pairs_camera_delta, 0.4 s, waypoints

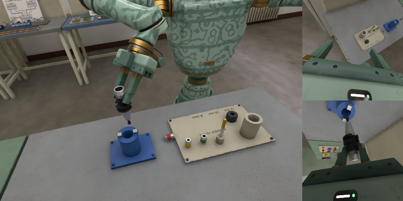R -79 -10 466, -37 93 7, 76 35 -55, 32. L 525 -277 493, -26 97 1, -88 -24 40, 110. Base. Camera 1363, -9 -78 -62

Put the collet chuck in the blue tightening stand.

R: position x=-5 y=+25 z=+16 rotation rx=-1.0 ry=-1.0 rz=+0.6 grip=-10 | L: position x=+0 y=+0 z=+0 | base forward=+0 left=+0 turn_left=+0.0
